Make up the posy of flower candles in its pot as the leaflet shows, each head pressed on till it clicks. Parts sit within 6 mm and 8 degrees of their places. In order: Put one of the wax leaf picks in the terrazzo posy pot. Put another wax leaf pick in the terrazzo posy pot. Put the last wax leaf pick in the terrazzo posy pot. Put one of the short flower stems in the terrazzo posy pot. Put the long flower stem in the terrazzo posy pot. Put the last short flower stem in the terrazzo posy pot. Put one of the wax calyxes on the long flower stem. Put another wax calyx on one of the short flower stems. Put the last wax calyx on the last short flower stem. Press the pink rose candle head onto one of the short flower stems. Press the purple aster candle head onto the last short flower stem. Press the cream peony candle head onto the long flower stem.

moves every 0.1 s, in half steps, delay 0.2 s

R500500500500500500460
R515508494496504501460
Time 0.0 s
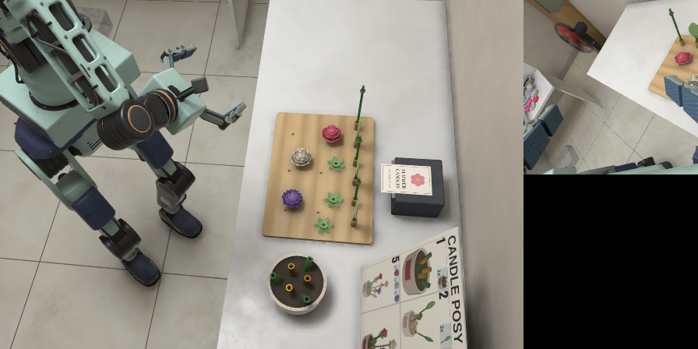C561 R462706417540553575563543435138e389611415

R536520488491512504460
R557530482485518506460
R572538476481524507460
R582544472480528508460
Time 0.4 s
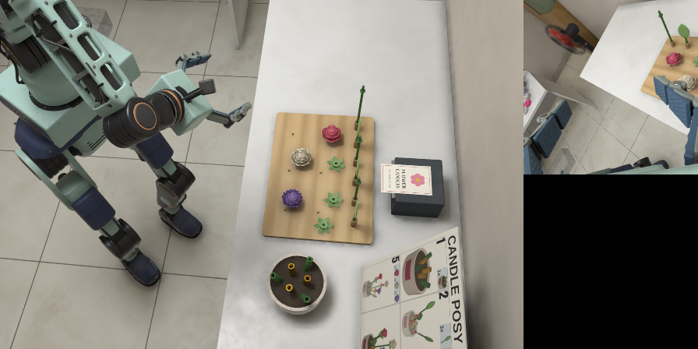C561 R466708416542556571560542432118e390611415

R585548471478528509460
R586550473478530509469
R585554475477530507500
R584558478477530507500
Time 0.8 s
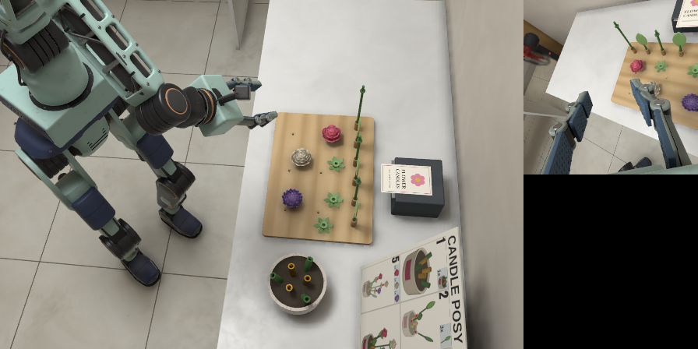C561 R485719410550570551541533415053e396612416

R584562478477532507500
R583566481479532506500
R581568483479532506500
R580568484479532506500
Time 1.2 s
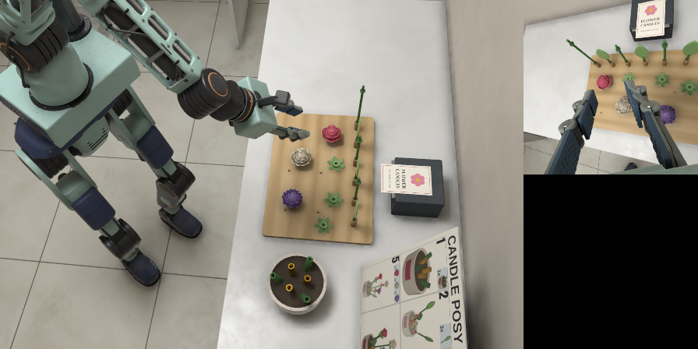C561 R503732405554579528520520404044e405616417

R577566487481530505500
R567560489483526505500
R557550491484522504500
R536530494488514503500
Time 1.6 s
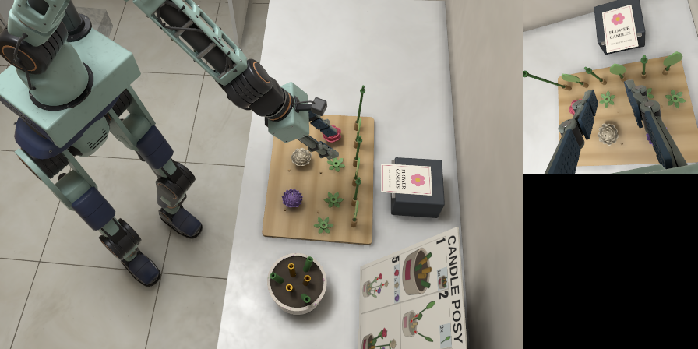C561 R519747402554584505498507400044e421624421

R514510499
R501502497
R499500498499502498500
hold
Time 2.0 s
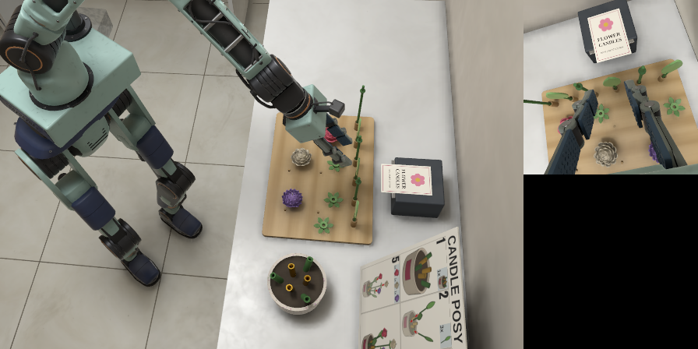C561 R526752401552585495490500400044e430631430

hold
R504510500
R513526499
R521540498
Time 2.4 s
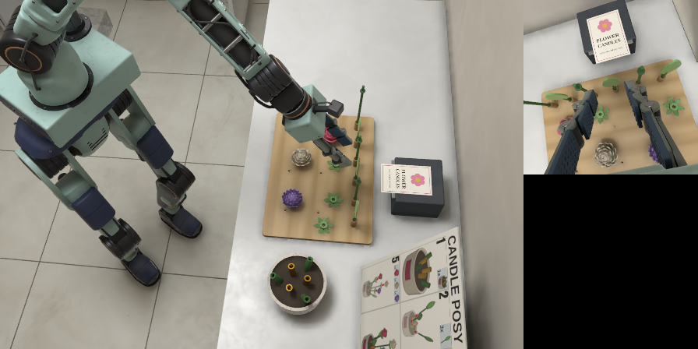C561 R526753401553585494490500401044e430631429

R525548497498502501500
R525546497
R523542499
R520534496
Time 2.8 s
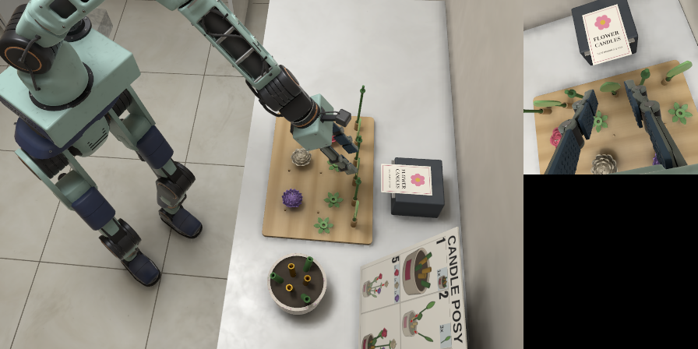C561 R530762401552585494489499401044e435637428

R516528498
R511518500
hold
hold
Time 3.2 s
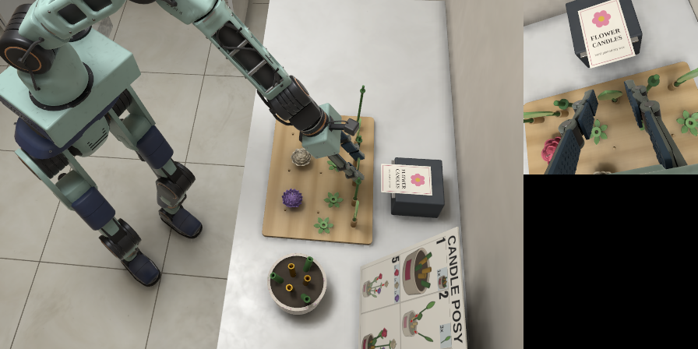C561 R534769401552585493489499401044e440644427

hold
R500500500500500500486
hold
hold
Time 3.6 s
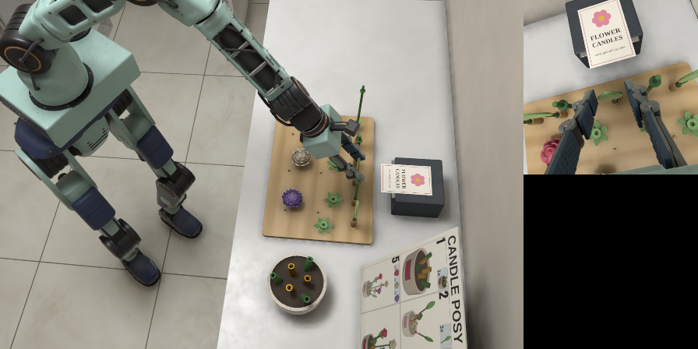C561 R534769401552585493489499401044e441644426

hold
hold
R500488500
R500470500
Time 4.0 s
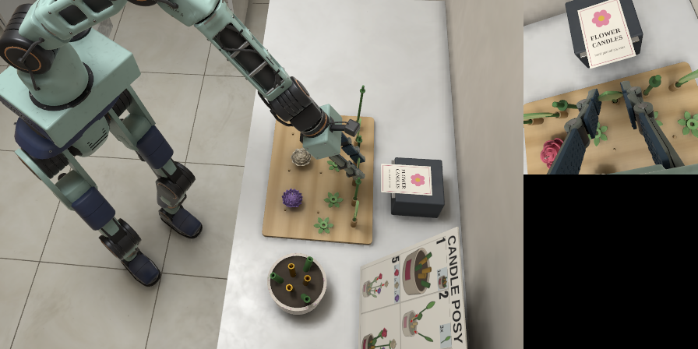C561 R534769401552585493489499401033e441644426

R500452500
R497442497
R485442482499500498500
R464450463498500494500
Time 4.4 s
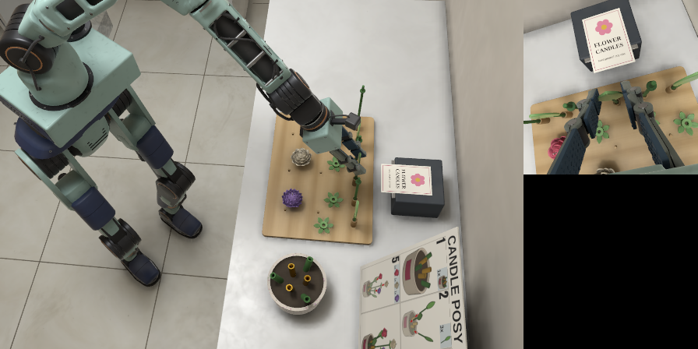C561 R534761401553585493489499401033e439641429

R445464442497500493500
R432478430499498492500
R435488433499498492500
R442490439498498494500
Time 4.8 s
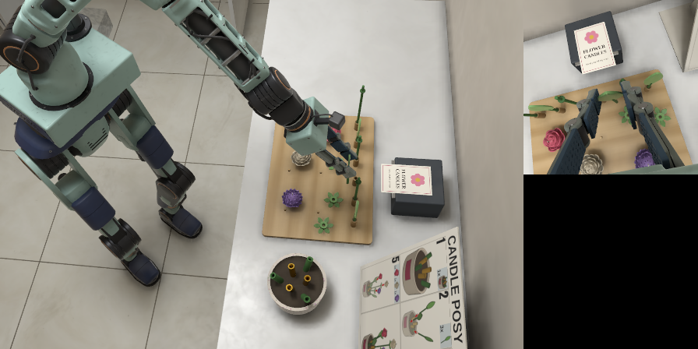C561 R525752391556582492489498401033e430632424

R445494446498498494500
R445494446498500494500
R443490441499500492500
R443492441499498492500
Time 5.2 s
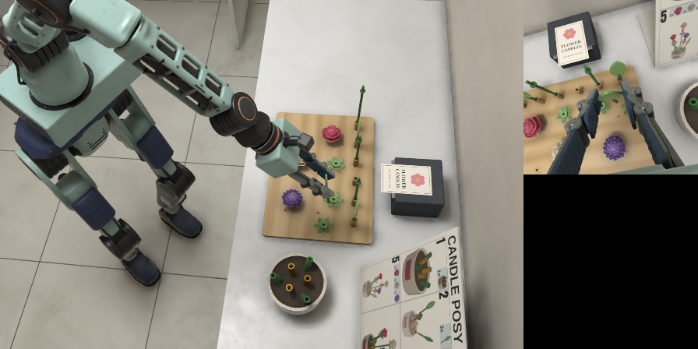C561 R514750380559580491490497401033e414629400

R438490436498498490500
R430490431500498489500
R427490428501498487500
R427492428500500485500
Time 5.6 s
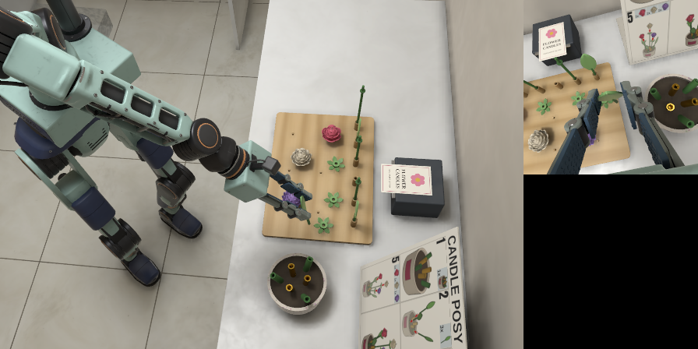C561 R500747365565575490490496401033e394632380

R426492426500500483500
R427494430501500480500
R428498431502500478500
R434498436502500478500
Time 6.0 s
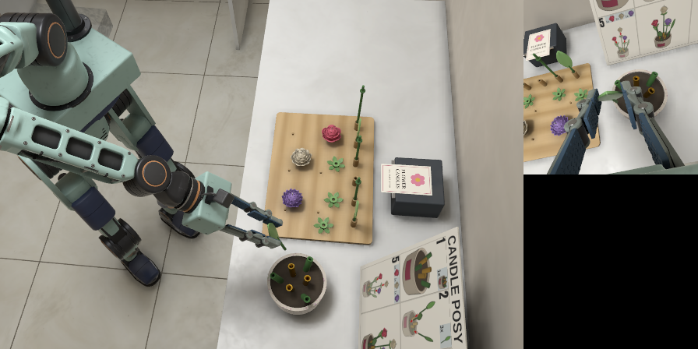C561 R484745350574567491490497401033e368641367

R445500446503500480500
R459500462503500486500
R479502480502500493500
hold
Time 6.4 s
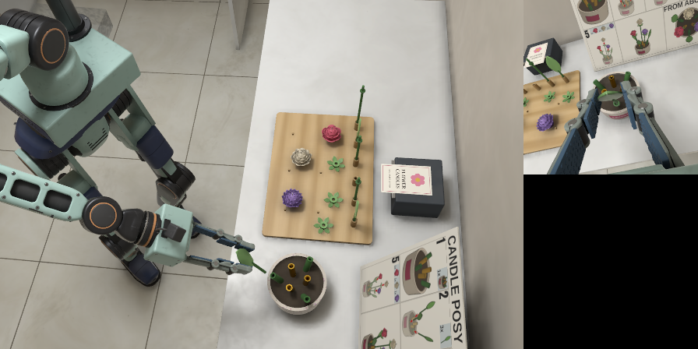C561 R471744337583555492490501401033e343656361

hold
hold
R509508501497502499500
R516516502
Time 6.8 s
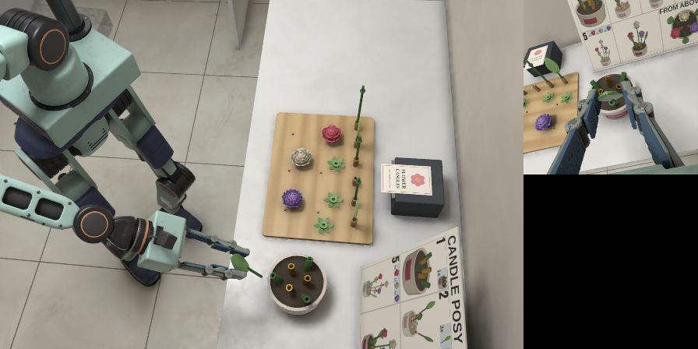C561 R469744335584554492490501401033e339660361

R513512501499502498500
hold
hold
R503506507
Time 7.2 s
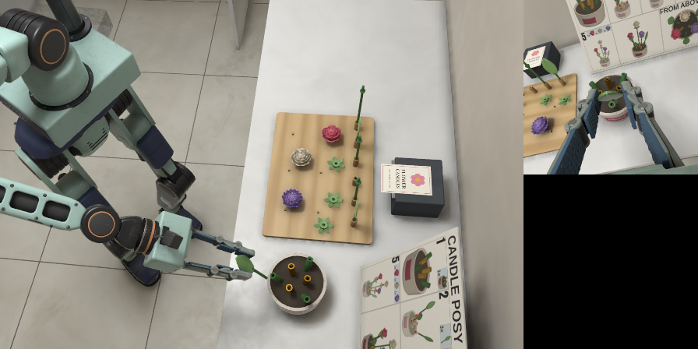C561 R472747336584553490489500401033e339664359

R508512514500502500500
R511514517
R510514515500502500500
R510514509
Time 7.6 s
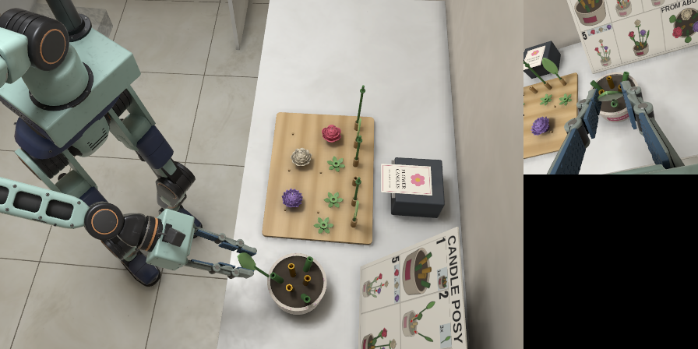C561 R473748338584553490488500401033e339666359

R508512503
R506512500
R506512500
R506516500
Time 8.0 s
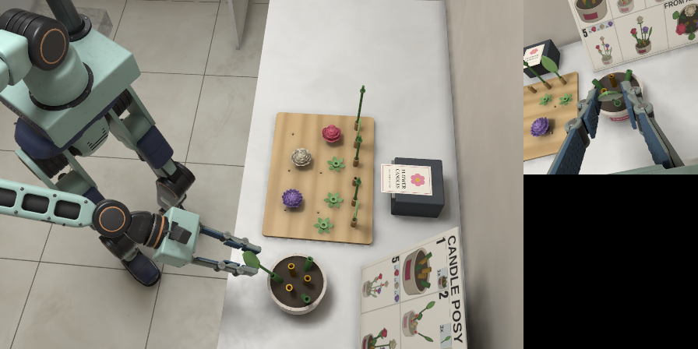C561 R475751339584553489487500401033e339671357

R508518499
R506512500
R502504499
hold
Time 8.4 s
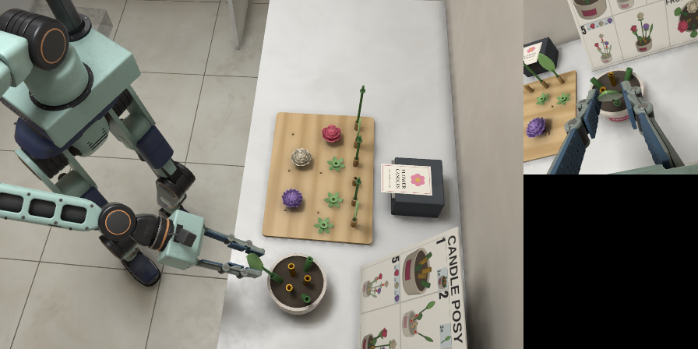C561 R476754339584553489487500401033e340675356

hold
R506512498
R510522498
R512526497
R510522498
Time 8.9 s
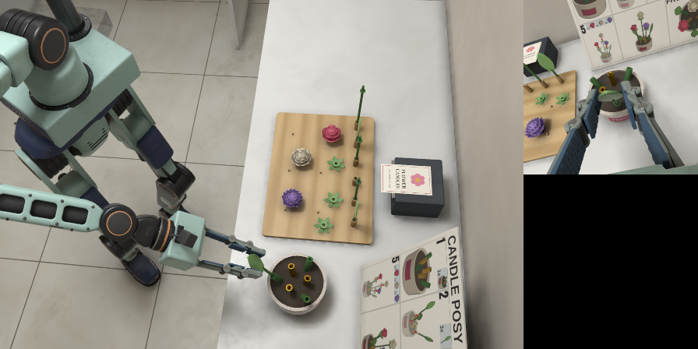C561 R477755339584553489487500401033e341676355

R506512500
hold
hold
R502508499
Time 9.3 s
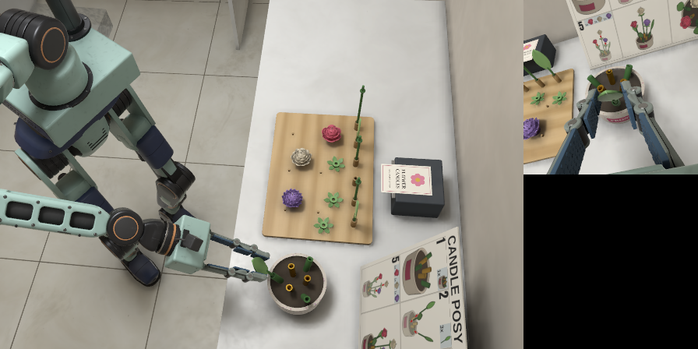C561 R478759339585552489487500401033e342681354

R502508499500500500515
hold
hold
hold
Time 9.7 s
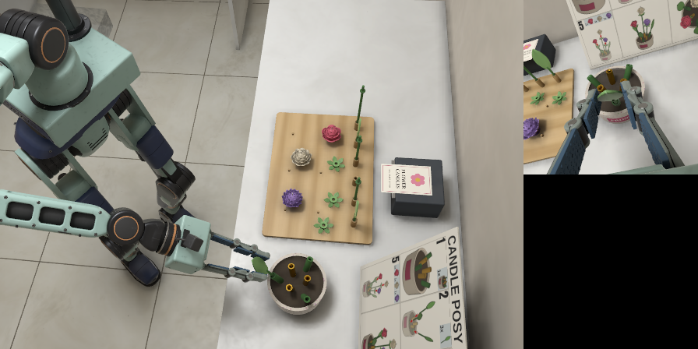C561 R479759339585552489487500401034e342681354

hold
hold
R486490501
R470480505
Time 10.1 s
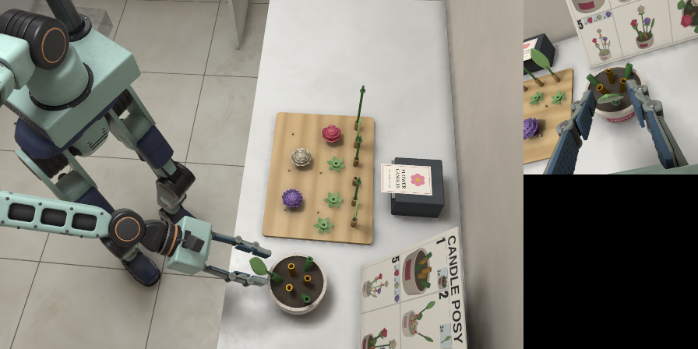C561 R479760339585552489487500401048e342682354

R460468507
R470462512
R515458516501500502500
R563458518501498502500
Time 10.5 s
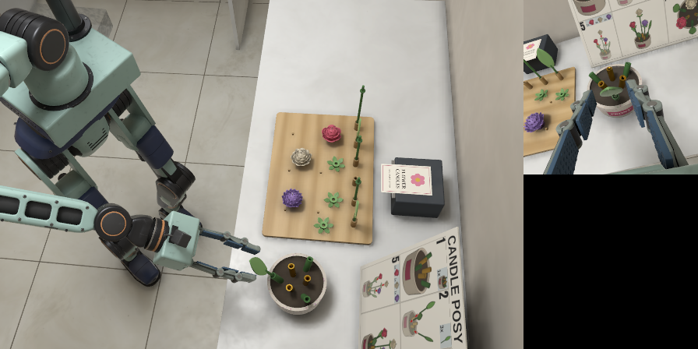C561 R473755340585552489487500401048e337677356

R590464523
R594474526
R591486535e587492485
R588500545e582512485
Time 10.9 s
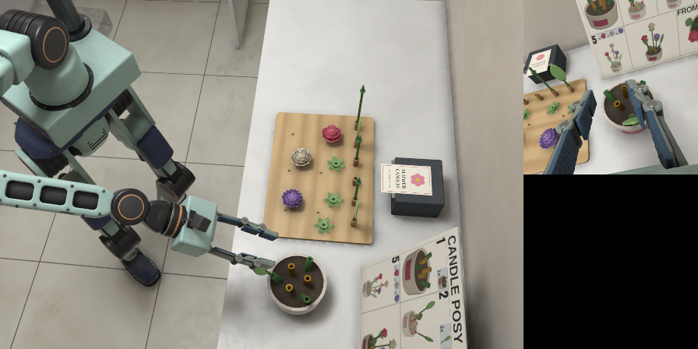C561 R486747344584553490488500401048e346669355

R581514554e568544482
R573526560499500498500e559566481
R564536565499500496500e558580484
R559542567498500494500
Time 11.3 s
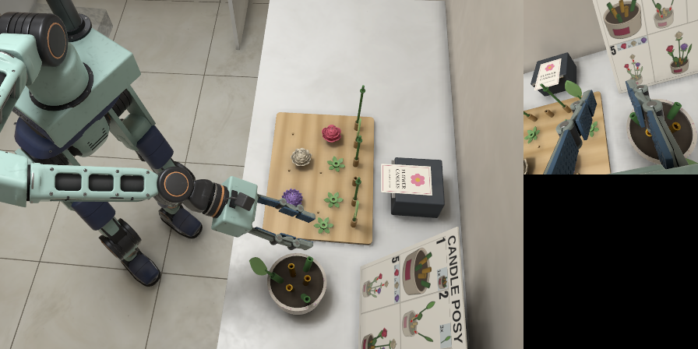C561 R502747353584553490488500401048e364671352

R555544564
R549542560500500496500
R539538549
R526534533499500498500
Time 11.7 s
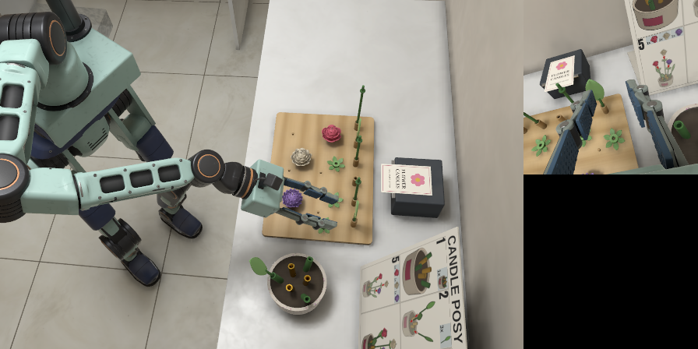C561 R517757369585551490488500401048e377688350

R513520516499500498500
hold
hold
hold
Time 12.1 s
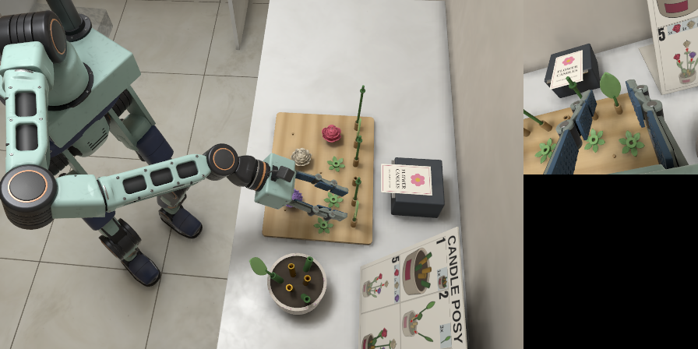C561 R521763375586550490488500401048e384699351

R514508499
R529518497
R535524497501498502500
R532520498
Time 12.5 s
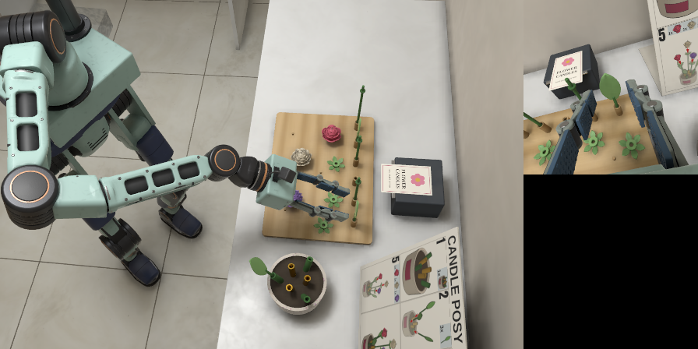C561 R523764375586550490488500401048e384700351

R527516498
R521514498
R512508497
hold
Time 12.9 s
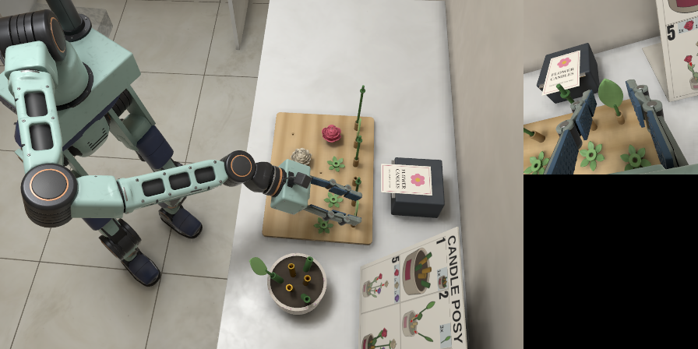C561 R530768374586550491489500401048e391702353

hold
hold
R500500500498500501482
hold
R501500502500500500500
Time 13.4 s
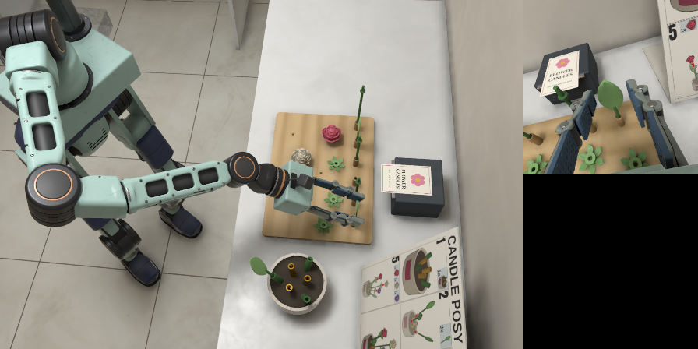C561 R531769374586550491489500401048e393703353

hold
hold
hold
R500490500
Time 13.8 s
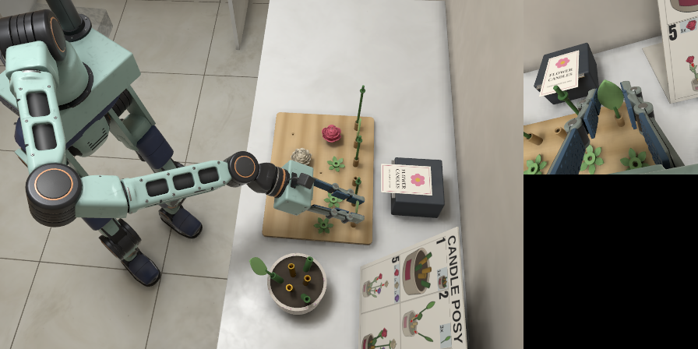C561 R531769374586550490489499401033e393703353

R500472500
R498456501
R497446499
R496442495500492504500
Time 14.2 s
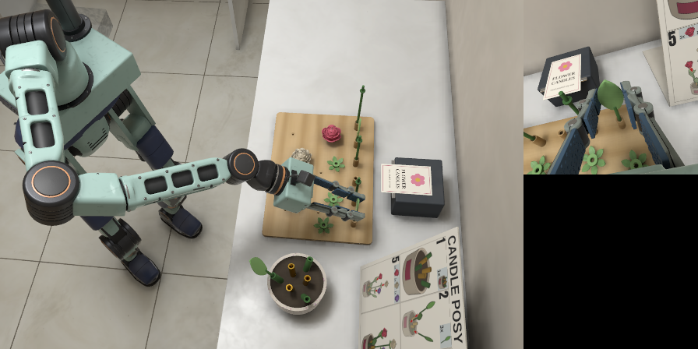C561 R531765374586550490489499401033e393700353

R491442488497480510500
R486450482494472513500
R486464480494468513500
R488472479495468515500
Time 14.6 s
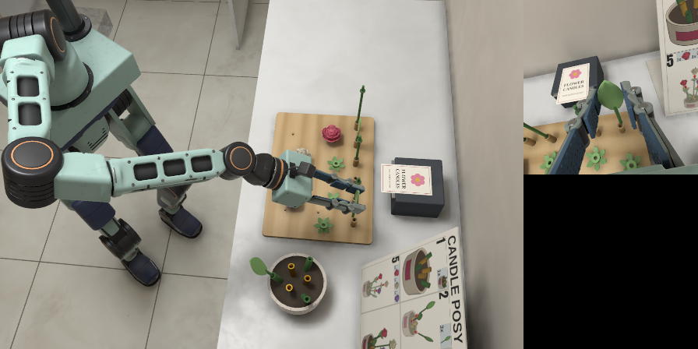C561 R529753372584554498499498400033e392683354

R487474477495470515500
R487472477494470513500
R484478476494468513500
R485486478495468515500
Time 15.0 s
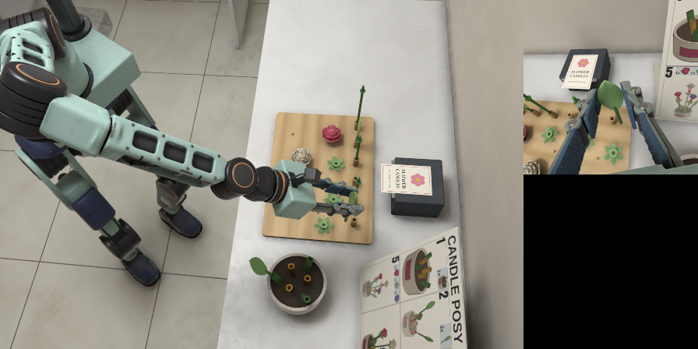C561 R526747368577562514523495403033e401652367

R486492480493468516500
R484496481493470516500
R483500479494470513500
R483504479494468513500
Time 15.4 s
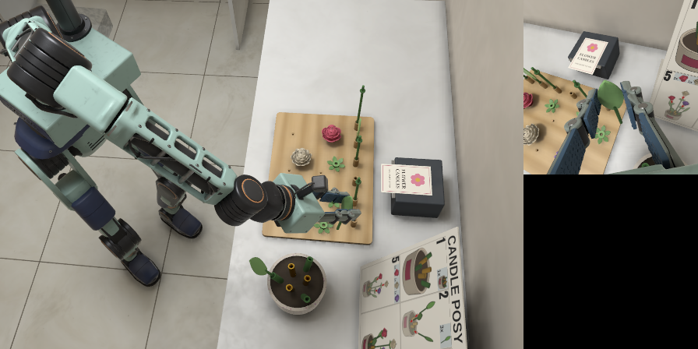C561 R523744363565570529546494411033e411646377

R485508478494468513500
R486508480494470513500
R486508480494470513500
R486508482494472513500
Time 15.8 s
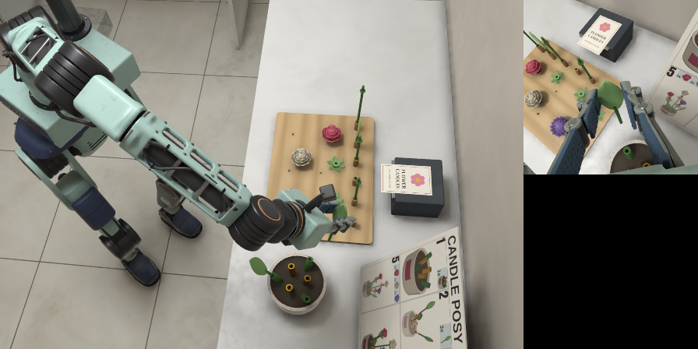C561 R520744358552576538564495423033e417653377

R487508484495476510500
R491506488497484508500
R496502495
R500500500500498500500
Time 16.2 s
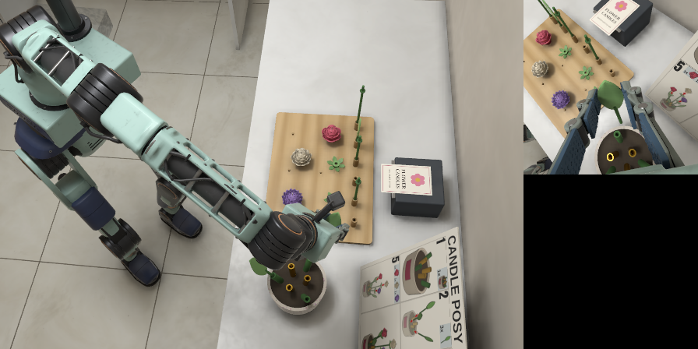C561 R517746354535582545579499439033e425666376

hold
hold
R492506501
R482512503498500501500
